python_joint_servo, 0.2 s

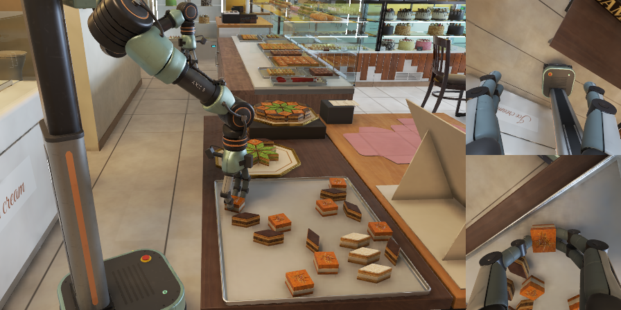R joints -36 54 85 57 -51 -40, 218 -543 31, 0 0 -100, 82 57 0, 34, tips 0 -25 145, 12 26 146, -12 26 146. L joints 7 -4 108 -5 -115 89, 436 218 202, 0 0 -100, 0 -100 0, 126, tips 0 75 145, 12 -74 147, -12 -74 147. Torso joints 945. Base. Camera -223 -1297 546, 46 79 -41, 87 -50 1
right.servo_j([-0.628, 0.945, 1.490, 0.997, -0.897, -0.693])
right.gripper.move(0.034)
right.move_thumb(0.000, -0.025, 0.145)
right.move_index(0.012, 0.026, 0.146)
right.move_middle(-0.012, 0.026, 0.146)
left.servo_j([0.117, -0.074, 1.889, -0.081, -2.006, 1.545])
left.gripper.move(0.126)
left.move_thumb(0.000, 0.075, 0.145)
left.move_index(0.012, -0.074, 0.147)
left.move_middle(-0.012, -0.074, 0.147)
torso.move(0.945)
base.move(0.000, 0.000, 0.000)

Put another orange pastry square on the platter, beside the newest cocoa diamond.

right.servo_j([-0.638, 0.958, 1.500, 1.004, -0.894, -0.684])
right.gripper.move(0.017)
right.move_thumb(0.000, -0.017, 0.143)
right.move_index(0.012, 0.019, 0.145)
right.move_middle(-0.012, 0.018, 0.145)
